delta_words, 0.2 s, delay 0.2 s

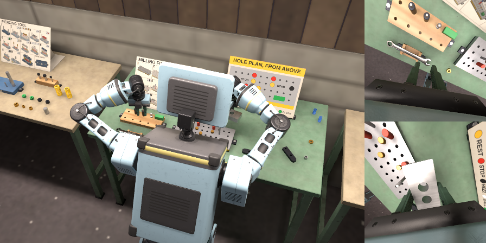R 210 1337 1303, 0 100 0, 52 0 85, 56. L -265 1302 1288, 0 100 0, 100 0 -7, 29. Base. Camera 1468, -3 73 68, 100 4 0

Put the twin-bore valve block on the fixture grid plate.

R left 93 up 7 near 24 ccw 8 close 10 L right 0 tipaway 0 B500500500
